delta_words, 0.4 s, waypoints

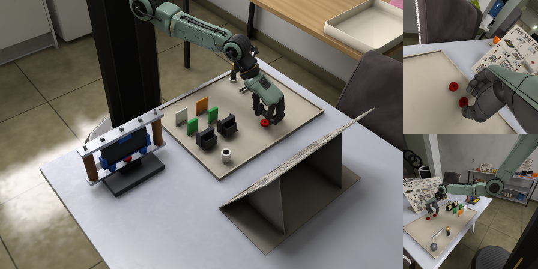R 223 962 1041, -1 100 0, 81 1 -59, 37, tips 19 28 149, 31 84 150, 8 84 150, -13 49 80. Base. Camera 1778, 0 71 70, 100 -1 0

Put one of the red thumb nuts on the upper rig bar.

R down 28 near 1 tipright 1 close 1t500500500i500500500r500500500 B500500500
